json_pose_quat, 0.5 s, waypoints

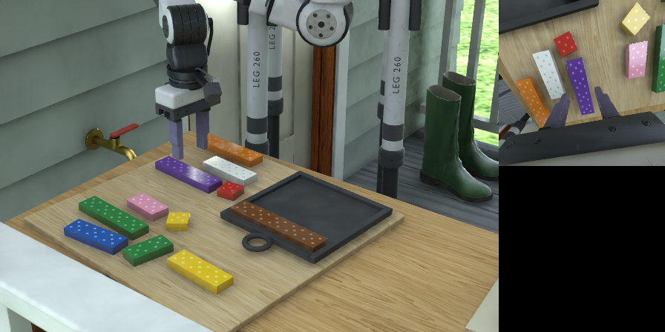R 588 -213 80, 1 -1 -100, 81 -58 2, 48. Camera 1885 86 720, -88 -13 -46, -14 99 -1
{"arm": {"position": [0.588, -0.213, 0.080], "rotation": [0.007, 0.890, 0.456, 0.004], "gripper": 0.048}}

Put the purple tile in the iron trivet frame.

{"arm": {"position": [0.580, -0.221, 0.064], "rotation": [0.003, 0.889, 0.458, 0.000]}}
